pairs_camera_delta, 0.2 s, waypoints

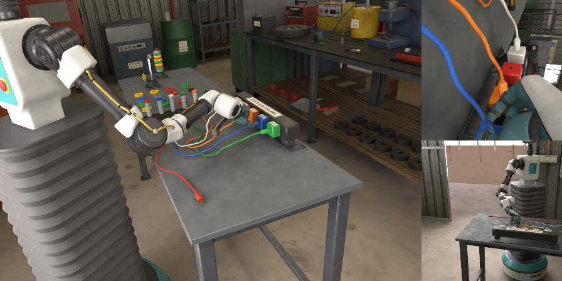R 162 -67 1315, 76 41 50, -35 -39 85, 3, tips 15 34 124, 16 60 125, 6 44 68, -10 40 60, -21 39 54. Base. Camera 1474, -9 -89 -44

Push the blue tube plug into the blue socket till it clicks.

position x=+0 y=-1 z=-1 grip=-3 thumb thumb_x=+5 thumb_y=+36 thumb_z=-18 index index_x=+7 index_y=-34 index_z=-19 middle middle_x=+0 middle_y=+0 middle_z=-3 ring ring_x=+0 ring_y=+1 ring_z=-3 little little_x=+0 little_y=+0 little_z=-1 | base forward=+0 left=+0 turn_left=+0.0
